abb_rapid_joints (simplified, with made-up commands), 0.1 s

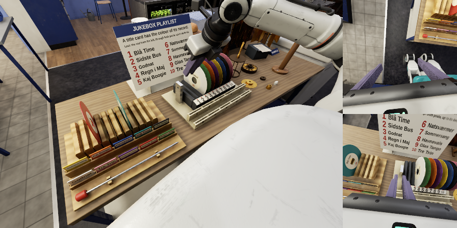R joints 101 89 -85 123 80 -82 41, 447 -412 1011, 47 -6 -88, -11 -99 1, 16. L joints 123 73 -86 134 -58 107 -107, 270 280 1062, 0 0 -100, 12 -99 0, 128. Torso joints 337. Base. Head -41 49. Camera 129 -51 1303, 50 -43 -75, -65 -76 0
T_ROB_R: MoveAbsJ [100.8,88.6,-85.0,123.1,80.0,-81.9,41.2], v10, fine, tool0;
T_ROB_R: g_MoveTo 15.7;
T_ROB_L: MoveAbsJ [122.5,73.1,-86.4,134.1,-57.9,107.5,-106.8], v10, fine, tool0;
T_ROB_L: g_MoveTo 128.0;
Set_torso [336.8];
Set_base [0.0,0.0,0.0];
Set_head [-40.6,48.6];

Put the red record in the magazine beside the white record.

T_ROB_R: MoveAbsJ [99.6,81.4,-84.0,126.4,78.2,-84.1,51.5], v400, fine, tool0;
Set_head [-40.6,48.5];
